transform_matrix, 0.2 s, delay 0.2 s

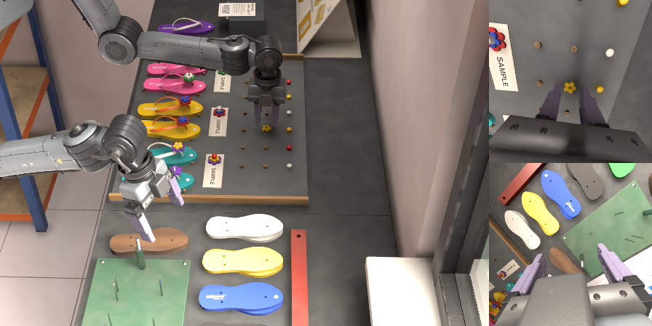R 545 -88 1005, 24 8 -97, 1 -100 -8, 94. L 496 440 854, 0 -1 -100, 92 39 0, 34. Base. Camera 1195 -847 2080, -37 62 -69, 87 50 -1
right matrix: 0.972 0.008 0.236 0.545 -0.010 -0.997 0.077 -0.088 0.236 -0.077 -0.969 1.005; gripper: 0.094
left matrix: -0.389 0.921 0.003 0.496 0.921 0.389 -0.005 0.440 -0.006 0.000 -1.000 0.854; gripper: 0.034
base: 0.000 0.000 0.000

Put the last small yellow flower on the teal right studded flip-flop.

right matrix: 0.972 0.008 0.235 0.545 -0.010 -0.997 0.077 -0.089 0.235 -0.077 -0.969 1.005
left matrix: -0.388 0.922 0.004 0.495 0.922 0.388 -0.002 0.440 -0.004 0.003 -1.000 0.846
